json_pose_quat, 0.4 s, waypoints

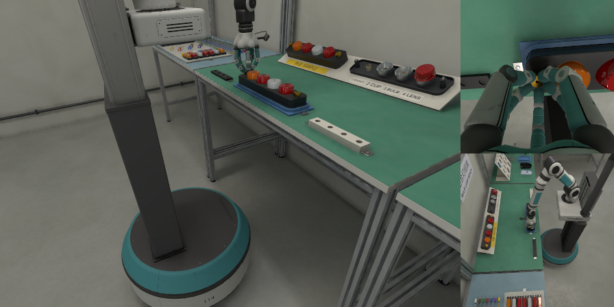R 417 156 875, 0 0 -100, -82 -58 0, 17, tips 0 -17 145, 15 -6 145, 12 11 145, -7 15 145, -16 -4 145. Base. Camera -92 -882 1167, 31 79 -53, 92 -40 -6
{"arm": {"position": [0.417, 0.156, 0.875], "rotation": [0.001, 0.888, -0.460, 0.001], "gripper": 0.017, "thumb": [0.000, -0.017, 0.145], "index": [0.015, -0.006, 0.145], "middle": [0.012, 0.011, 0.145], "ring": [-0.007, 0.015, 0.145], "little": [-0.016, -0.004, 0.145]}, "base": [0.000, 0.000, 0.000]}

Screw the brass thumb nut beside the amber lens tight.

{"arm": {"position": [0.416, 0.156, 0.877], "rotation": [0.001, 0.992, -0.128, -0.002], "gripper": 0.028, "thumb": [0.000, -0.023, 0.147], "index": [0.021, -0.007, 0.147], "middle": [0.013, 0.018, 0.147], "ring": [-0.013, 0.018, 0.147], "little": [-0.021, -0.007, 0.147]}}
